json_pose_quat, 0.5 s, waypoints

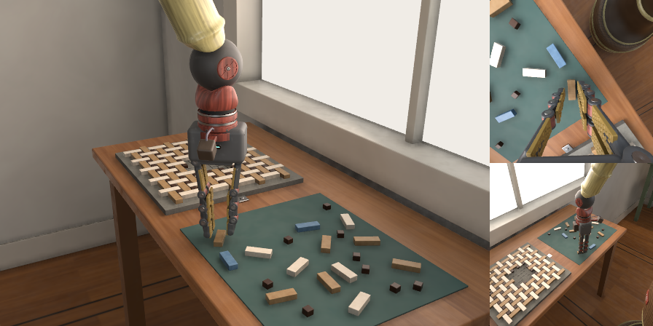R 537 -171 37, 0 0 -100, -58 82 0, 24. Camera -22 -734 469, 69 62 -38, 67 -74 0
{"arm": {"position": [0.537, -0.171, 0.037], "rotation": [0.002, 0.304, -0.953, 0.000], "gripper": 0.024}}

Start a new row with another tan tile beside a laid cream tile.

{"arm": {"position": [0.536, -0.170, 0.025], "rotation": [0.002, 0.304, -0.953, -0.001]}}
